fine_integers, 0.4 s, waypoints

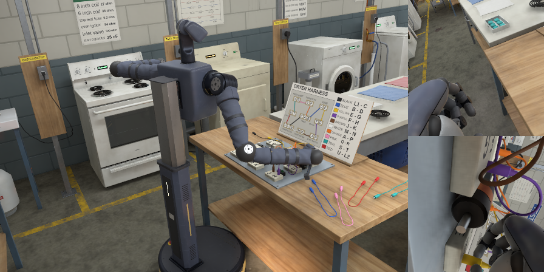R 408 -509 37, 89 -2 -46, 4 100 4, 2, tips 15 34 106, 18 57 109, 6 45 62, -10 43 56, -22 41 51. L 319 431 271, -6 -33 -94, -99 17 0, 13, tips 17 -27 106, 18 -67 108, 6 -44 74, -10 -40 66, -21 -39 60. Base. Camera -1025 -1408 865, 58 72 -38, 75 -65 -8
40766,-50898,3662,614,20460,155,224,1541,3390,10621,1824,5730,10924,642,4497,6248,-1013,4286,5582,-2173,4137,5099,31884,43147,27113,18442,-21865,3205,1347,1717,-2677,10635,1759,-6684,10798,630,-4363,7448,-1011,-3974,6580,-2148,-3912,5975,0,0,0

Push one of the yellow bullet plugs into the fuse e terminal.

40814,-50870,4095,612,20439,142,1522,1638,2522,10717,1732,6727,10810,642,4332,6979,-1011,4022,6052,-2078,3875,5517,31872,43241,27089,18440,-21859,3204,1329,1713,-2715,10527,1757,-6696,10804,626,-4369,7415,-1016,-3979,6490,-2074,-3911,5925,-16,-1,8
